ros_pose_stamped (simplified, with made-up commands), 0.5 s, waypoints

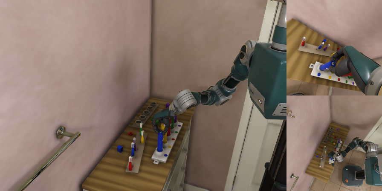R 426 -165 1014, 0 0 -100, 87 -50 0, 16, tips 15 31 124, 24 61 125, 6 63 124, -10 43 56, -22 42 51. Base. Camera 489 792 1703, 2 -89 -46, -100 -3 1
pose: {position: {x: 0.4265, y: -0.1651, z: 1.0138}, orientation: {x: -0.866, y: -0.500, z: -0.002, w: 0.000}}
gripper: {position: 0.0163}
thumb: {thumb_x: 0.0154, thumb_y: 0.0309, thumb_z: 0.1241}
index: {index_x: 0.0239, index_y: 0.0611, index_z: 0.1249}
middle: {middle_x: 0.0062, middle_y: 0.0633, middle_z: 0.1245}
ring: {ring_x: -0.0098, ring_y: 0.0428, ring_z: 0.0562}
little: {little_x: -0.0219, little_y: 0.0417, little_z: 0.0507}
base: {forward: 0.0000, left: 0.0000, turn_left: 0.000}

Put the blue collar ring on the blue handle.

pose: {position: {x: 0.4265, y: -0.1651, z: 1.0238}, orientation: {x: -0.863, y: -0.505, z: -0.003, w: 0.002}}
gripper: {position: 0.0218}
thumb: {thumb_x: 0.0152, thumb_y: 0.0276, thumb_z: 0.1245}
index: {index_x: 0.0240, index_y: 0.0646, index_z: 0.1251}
middle: {middle_x: 0.0062, middle_y: 0.0666, middle_z: 0.1248}
ring: {ring_x: -0.0100, ring_y: 0.0422, ring_z: 0.0559}
little: {little_x: -0.0215, little_y: 0.0418, little_z: 0.0506}
base: {forward: -0.0001, left: 0.0004, turn_left: 0.000}
